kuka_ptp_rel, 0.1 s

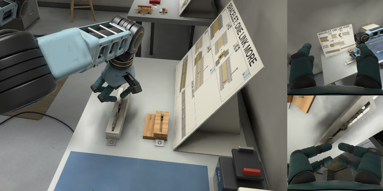R joints 114 3 -115 73 -45 69 26, 462 78 59, -14 23 -96, -86 -51 0, 11, tips 19 -14 109, 19 14 109, -19 14 109, -19 -14 109. L joints 16 75 50 126 105 -80 94, 386 309 393, 84 -46 -30, -51 -85 -15, 112, tips 19 66 131, 19 -66 131, -19 -66 131, -19 66 131. Torso joints 593. Base. Camera 461 -543 527, 11 79 -60, 99 -11 3

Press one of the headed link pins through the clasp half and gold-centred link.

R: PTP_REL {A1 0.71, A2 0.26, A3 -0.69, A4 1.09, A5 0.16, A6 -1.83, A7 4.28}
R: GRIP(11.5)
